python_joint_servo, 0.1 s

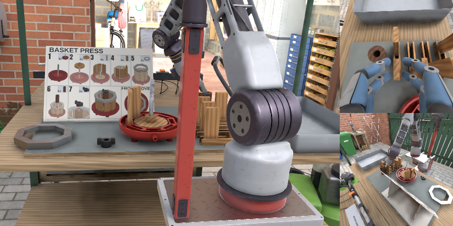R joints -15 32 99 -37 63 -144, 838 7 142, 1 -55 -84, -100 -1 -1, 24, tips 18 -19 147, 18 21 146, -18 19 147, -18 -20 146. Torso joints 404. Base. Camera -410 334 472, 94 -16 -31, -16 -99 5
arm.servo_j([-0.256, 0.563, 1.728, -0.641, 1.094, -2.515])
arm.gripper.move(0.024)
arm.move_thumb(0.018, -0.019, 0.147)
arm.move_index(0.018, 0.021, 0.146)
arm.move_middle(-0.018, 0.019, 0.147)
arm.move_ring(-0.018, -0.020, 0.146)
torso.move(0.404)
base.move(0.000, 0.000, 0.000)

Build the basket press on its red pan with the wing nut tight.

arm.servo_j([-0.254, 0.583, 1.733, -0.646, 1.075, -2.502])
arm.gripper.move(0.016)
arm.move_thumb(0.018, -0.014, 0.147)
arm.move_index(0.018, 0.017, 0.146)
arm.move_middle(-0.018, 0.013, 0.147)
arm.move_ring(-0.018, -0.015, 0.146)
